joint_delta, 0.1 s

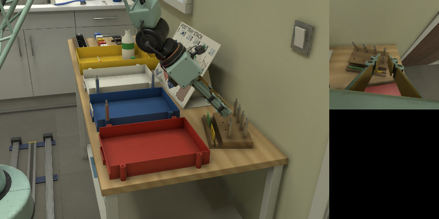R joints 67 29 130 57 -28 154, 202 -748 144, -14 -67 -72, -98 21 0, 30. Torso joints 33. Base. Camera -781 -263 668, 86 -25 -44, -27 -96 2

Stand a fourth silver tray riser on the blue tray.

R504525496467489534500 B500500500
